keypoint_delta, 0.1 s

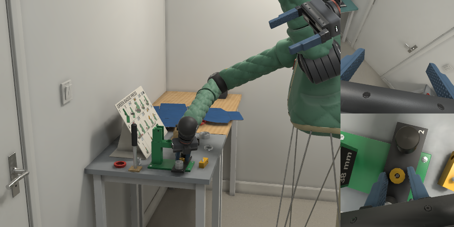R 47 801 2009, -11 89 44, 97 0 25, 35. L 273 139 1142, -91 40 -4, -22 -41 89, 110. Base. Camera 842, 0 28 96, 100 1 0

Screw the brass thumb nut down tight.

R526499516465500445436500497 L500500500501500500501499500 B500500500
